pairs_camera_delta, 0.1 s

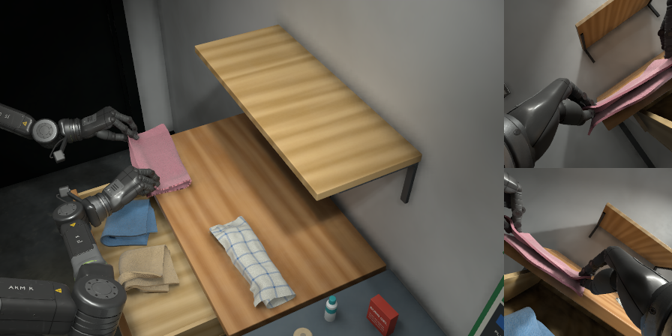R -246 38 1376, 61 8 79, 44 -86 -26, 0, tips 15 37 125, 26 49 125, 9 51 126, -10 43 56, -22 42 51. L -325 -89 1519, 78 32 53, -58 68 45, 0, tips 15 -39 125, 26 -50 126, 4 -48 124, -10 -43 56, -22 -42 51. Base. Camera 1771, -1 -73 -68

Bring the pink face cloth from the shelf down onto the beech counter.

R: position x=+0 y=+0 z=+0 grip=+1 thumb thumb_x=+2 thumb_y=+24 thumb_z=-9 index index_x=-5 index_y=-9 index_z=-4 middle middle_x=-3 middle_y=-11 middle_z=-6 ring ring_x=-1 ring_y=+0 ring_z=+0 little little_x=+0 little_y=+0 little_z=+0 | L: position x=+0 y=+0 z=+1 thumb thumb_x=+2 thumb_y=-23 thumb_z=-9 index index_x=-5 index_y=+11 index_z=-5 middle middle_x=+1 middle_y=+6 middle_z=-4 ring ring_x=+0 ring_y=+0 ring_z=+1 little little_x=+1 little_y=+1 little_z=+1
